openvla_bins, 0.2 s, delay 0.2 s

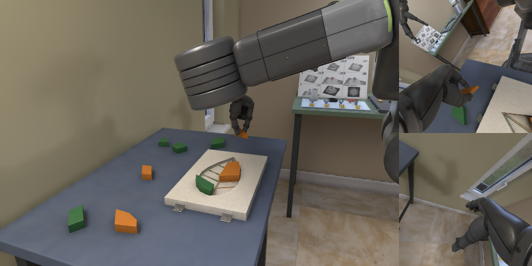R 403 -260 1108, 3 94 33, -76 -19 62, 96, tips 15 -12 123, 21 106 124, 4 106 125, -13 107 122, -28 104 102. L 128 -11 832, 6 93 35, -81 25 -52, 6, tips 15 -30 125, 16 -56 126, 6 -45 63, -11 -43 56, -22 -42 51. Camera 1201, -3 -94 -33

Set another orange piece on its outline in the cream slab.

128 128 128 128 128 128 255 128 128 128 128 128 128 128 128 128 128 128 128 128 128 128 126 130 123 127 99 118 0 128 128 128 128 128 128 128 128 128 128 128 128 128 128 128
